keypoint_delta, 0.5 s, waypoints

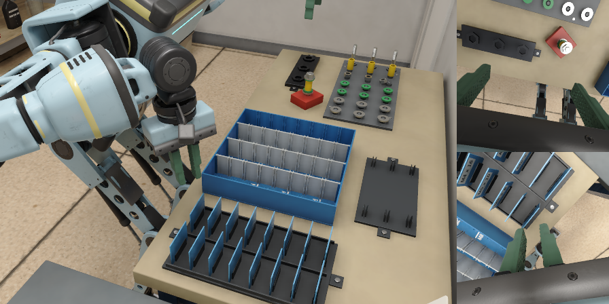R -69 493 592, 10 99 -4, -87 7 -49, 20. L 229 386 1161, 0 100 0, -34 0 -94, 110. Base. Camera 631, 0 60 80, 100 0 0

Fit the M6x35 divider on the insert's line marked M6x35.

R515524504489502485479499527 L500500500 B500500500
